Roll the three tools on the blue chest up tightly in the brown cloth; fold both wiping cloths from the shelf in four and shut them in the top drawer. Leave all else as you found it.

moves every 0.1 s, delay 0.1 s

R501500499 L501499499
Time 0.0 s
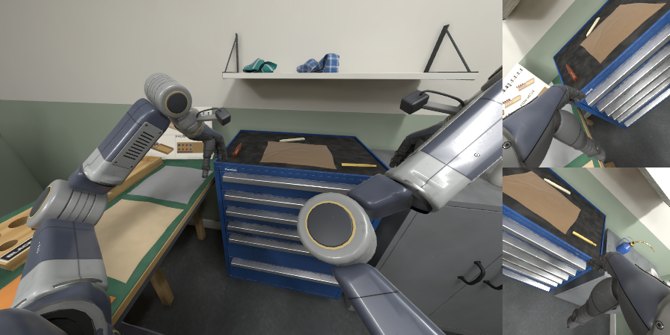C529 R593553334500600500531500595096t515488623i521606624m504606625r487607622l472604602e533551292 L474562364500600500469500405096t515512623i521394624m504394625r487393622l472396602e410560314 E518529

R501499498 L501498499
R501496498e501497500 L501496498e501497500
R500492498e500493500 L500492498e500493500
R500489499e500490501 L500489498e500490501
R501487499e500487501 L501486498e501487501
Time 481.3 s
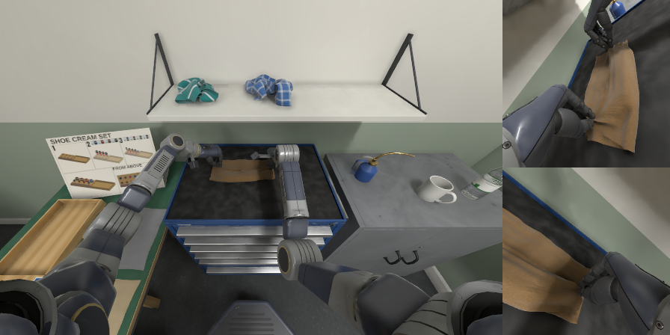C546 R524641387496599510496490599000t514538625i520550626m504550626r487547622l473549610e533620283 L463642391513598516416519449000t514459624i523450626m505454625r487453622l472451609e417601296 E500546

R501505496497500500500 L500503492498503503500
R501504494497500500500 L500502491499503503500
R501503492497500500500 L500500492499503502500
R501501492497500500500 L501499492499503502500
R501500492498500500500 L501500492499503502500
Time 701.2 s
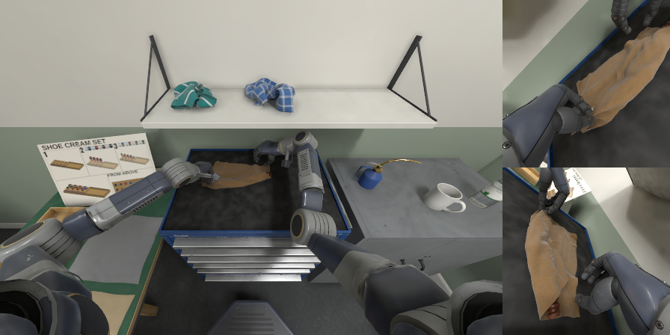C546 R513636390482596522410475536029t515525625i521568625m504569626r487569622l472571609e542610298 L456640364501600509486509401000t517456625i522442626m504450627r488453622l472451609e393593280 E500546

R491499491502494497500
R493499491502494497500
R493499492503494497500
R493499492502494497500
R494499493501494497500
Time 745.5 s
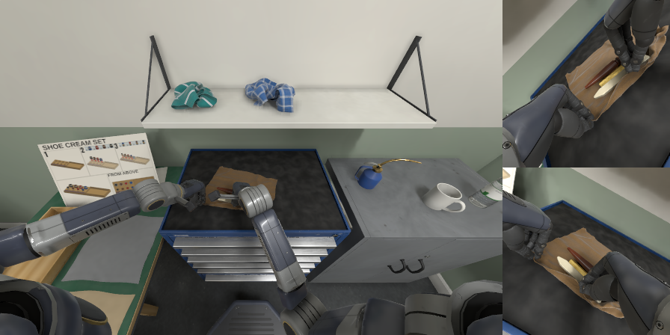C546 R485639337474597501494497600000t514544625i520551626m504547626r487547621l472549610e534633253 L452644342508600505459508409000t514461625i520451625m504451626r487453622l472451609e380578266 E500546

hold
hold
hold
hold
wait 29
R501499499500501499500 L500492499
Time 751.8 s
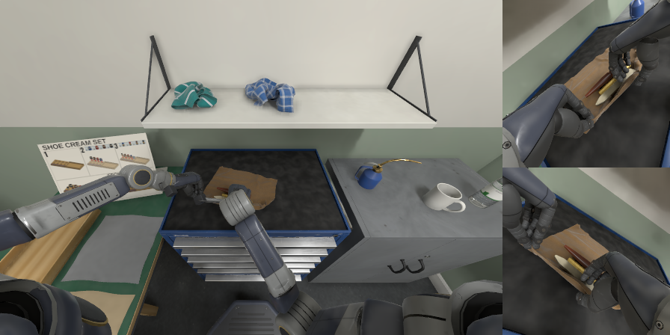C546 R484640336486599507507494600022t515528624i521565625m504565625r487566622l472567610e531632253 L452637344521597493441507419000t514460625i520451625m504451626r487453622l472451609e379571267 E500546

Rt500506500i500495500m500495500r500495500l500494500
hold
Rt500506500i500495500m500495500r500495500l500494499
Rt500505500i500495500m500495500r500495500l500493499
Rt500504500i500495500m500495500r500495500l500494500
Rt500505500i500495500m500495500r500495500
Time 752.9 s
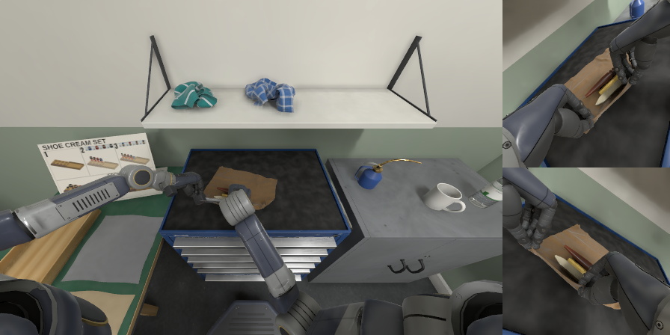C546 R484639336486599507507494600000t515539626i521553626m504551626r487551622l472550610e531632253 L452637344521597493441507419000t514460625i520451625m504451626r487453622l472451609e379571267 E500546

Rt500508497i499494498m500497499
Rt501518494i499489496m501495497
Rt502525492i498486495m501493497
Rt502526491
hold
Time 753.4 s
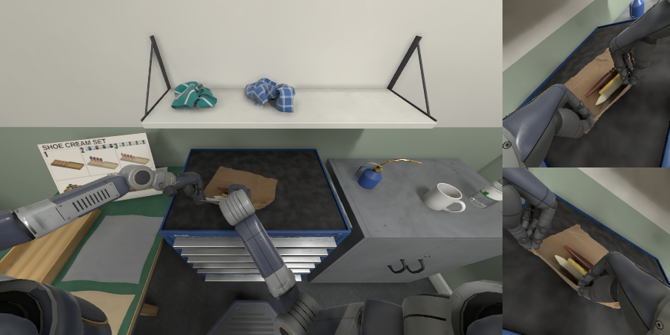C546 R484639336486599507507494600000t515540626i522552626m504548626r487547622l472549609e531632253 L452637344521597493441507419000t514460625i520451625m504451626r487453622l472451609e379571267 E500546

Ri498485494
hold
hold
Rt501524491
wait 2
R501497500 L502498501
R501494502 L503496504
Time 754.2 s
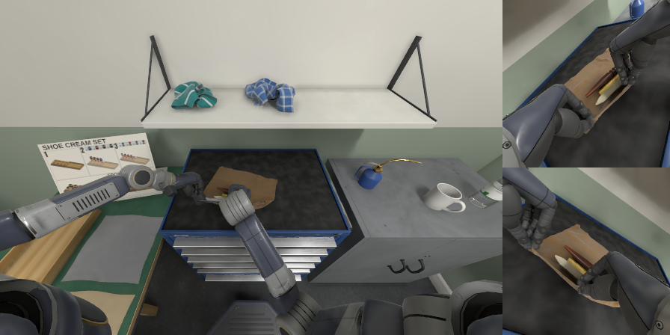C546 R484639336486599507507494600000t516541626i524552626m504548626r487547622l472549609e530632253 L452637344521597493441507419000t514460625i520451625m504451626r487453622l472451609e379571268 E500546

R502493503 L503496505
R502494503 L502496505
R502494503 L502496504
R502494503 L503496504
R503494503 L503496504
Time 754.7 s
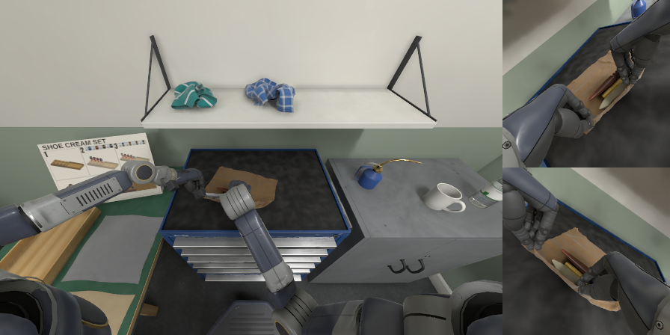C546 R485636338486599507507494600000t516541626i524552626m504548626r487547622l472549609e528631255 L453635347521597493441506419000t514460625i520451625m504451626r487453622l472451609e381570270 E500546

R503495504 L503496504
R502495504 L503495504
R502495504 L502495504
R502494504 L502495504
R502495504 L503495503
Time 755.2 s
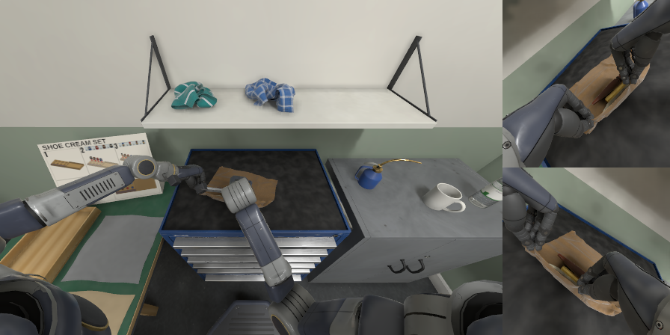C546 R485633341486599507507494600000t516541626i524552626m504548626r487547622l472549609e526630257 L454633350521598493441507419000t514460625i520451625m504451626r487453622l472451609e381570272 E500546

R503496504 L503495503
R503496503 L502495503
R502496502 L502497502e501497503
R501498500
L501499499
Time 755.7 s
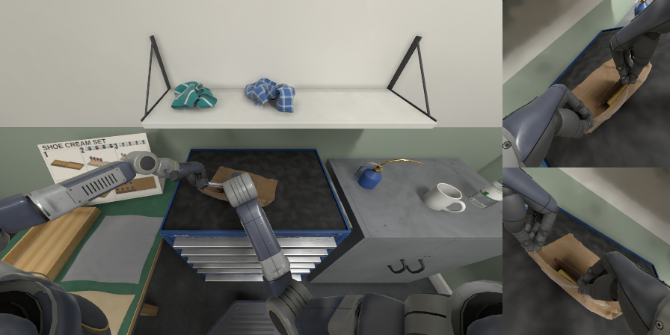C546 R486632343486599507507494600000t516541626i524552626m504548626r487547622l472549609e525629259 L455632352521597493441506419000t514460625i520451625m504451626r487453622l472451609e382569274 E500546

hold
hold
R501498500 L501497500
R502496501 L501495501
R502495502 L502495502
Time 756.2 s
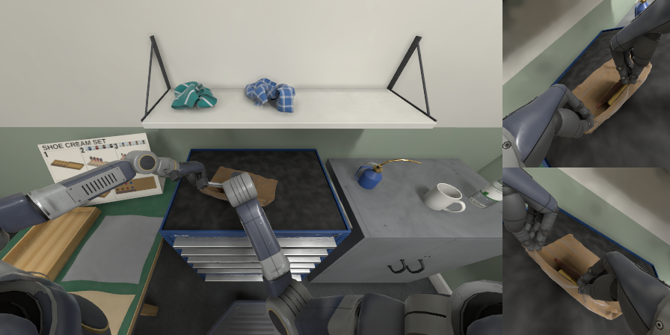C546 R486631343486599507507494600000t516541626i524552626m504548626r487547622l472549609e525629259 L454630352521598493441507419000t514460625i520451625m504451626r487453622l472451609e382568274 E500546

R502495502 L503495502
R502495503 L502496502
R502495503 L502496503
R502496502 L502496503
R502497502 L502496502
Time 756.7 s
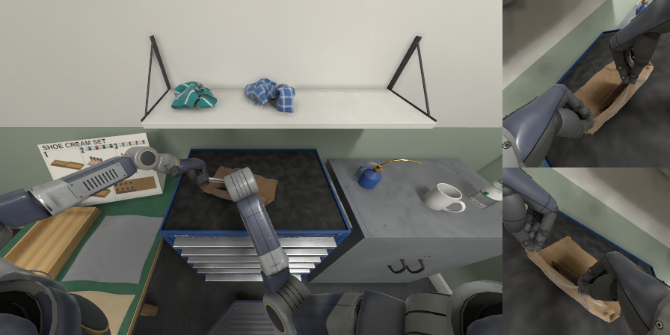C546 R487629345486599507507494600000t516541626i524552626m504548626r487547622l472549609e523627261 L455629354521597493441506419000t514460625i520451625m504451626r487453622l472451609e383568276 E500546

R502498501 L502498501
hold
L501499499
R501499499
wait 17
R502500502 L502500502
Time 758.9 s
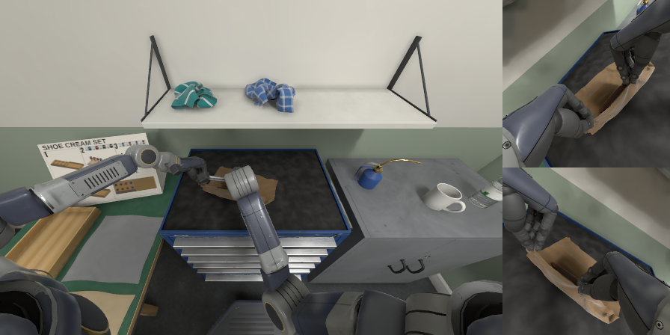C546 R487629346486599507507494600000t516541626i524552626m504548626r487547622l472549609e523627261 L455628355521597493441507419000t514460625i520451625m504451626r487453622l472451609e383568276 E500546

R503500505 L503502504
R503500506 L503503505
R503501506 L503503506
R503501505 L503502505
R503501505 L503503504
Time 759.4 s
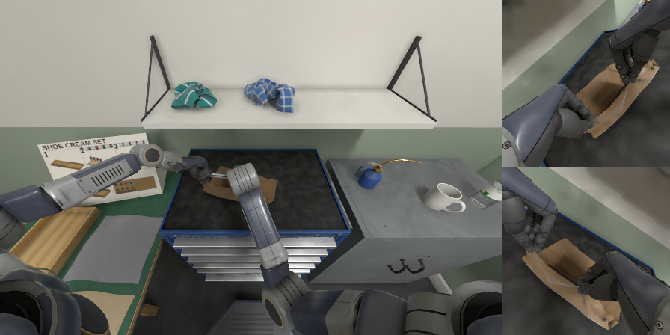C546 R488629349486599507507494600000t516541626i524552626m504548626r487547622l472549609e523626263 L456630358521597493441506419000t514460625i520451625m504451626r487453622l472451609e385569279 E500546

R503502505 L503503504
R503503505 L502504505e503500505
R503503505 L502504505e504502506
R503503504 L503504504e504502506
R502503504 L503504503e504505505
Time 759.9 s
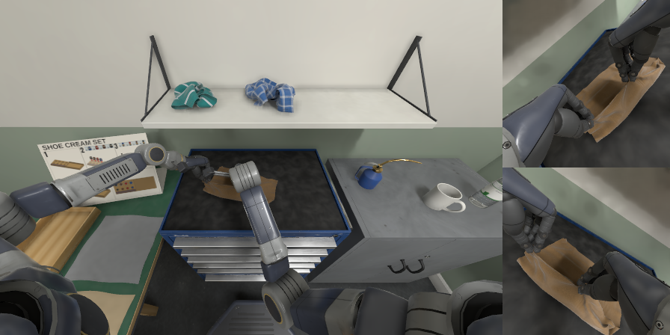C546 R489631353486599507507494600000t516541626i524552626m504548626r487547622l472549609e523626264 L457632361521597493441506419000t514460625i520451625m504451626r487453622l472451609e387570282 E500546

R502504504 L502504503e504505505
R503505503 L502505503
R503505503 L502505504
R502504503 L503505503
R502505503 L503505503
